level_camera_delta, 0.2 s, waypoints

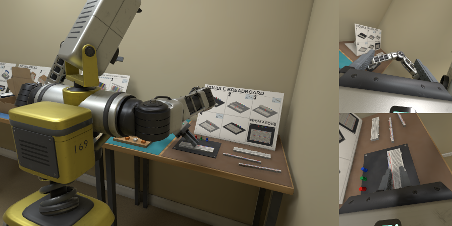R 144 443 931, 72 62 -29, -37 0 -93, 22. L -223 42 939, 100 7 -7, -3 -42 -91, 110. Base. Camera 473, 1 30 95, 100 -4 0

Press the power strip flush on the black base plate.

R500504500 L500500500 B500500500
